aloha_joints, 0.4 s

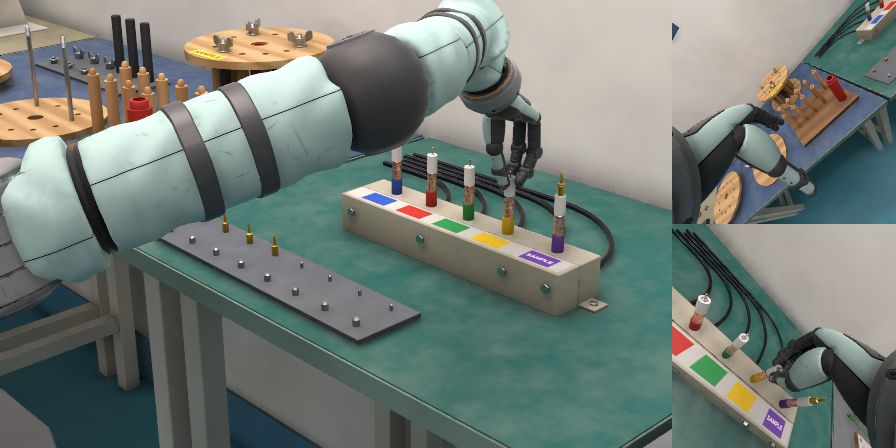R joints 112 52 -95 65 -111 64 -155, 727 -194 119, 0 0 -100, 100 0 0, 4, tips 13 31 104, 20 49 105, 5 46 105. L joints -14 93 75 107 140 -123 61, 373 466 290, 0 0 -100, -100 0 0, 81, tips 13 10 103, 18 -89 104, 3 -90 105. Torso joints 164. Base. Camera -185 -946 544, 61 70 -38, 75 -66 -2
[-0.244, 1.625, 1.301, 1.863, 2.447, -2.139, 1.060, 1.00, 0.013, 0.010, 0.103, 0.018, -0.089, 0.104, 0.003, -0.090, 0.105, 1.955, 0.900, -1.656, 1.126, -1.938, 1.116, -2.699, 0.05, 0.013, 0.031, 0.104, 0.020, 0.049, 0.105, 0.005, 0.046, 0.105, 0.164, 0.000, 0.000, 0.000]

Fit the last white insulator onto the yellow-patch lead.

[-0.244, 1.625, 1.301, 1.863, 2.447, -2.138, 1.060, 1.00, 0.013, 0.010, 0.103, 0.018, -0.089, 0.104, 0.003, -0.090, 0.105, 1.948, 0.898, -1.656, 1.128, -1.942, 1.108, -2.692, 0.00, 0.013, 0.035, 0.103, 0.020, 0.047, 0.104, 0.005, 0.044, 0.104, 0.164, 0.000, 0.000, 0.000]
